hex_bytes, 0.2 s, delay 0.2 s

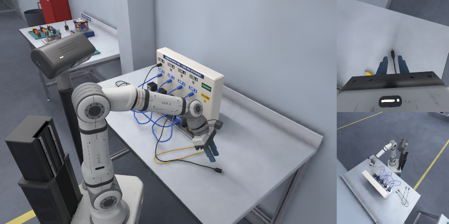R 182 732 716, 44 87 -24, -48 0 -88, 29. Base. Camera 811, 0 58 81, 100 0 0

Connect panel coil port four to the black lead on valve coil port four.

806809809800800800BD7800800800
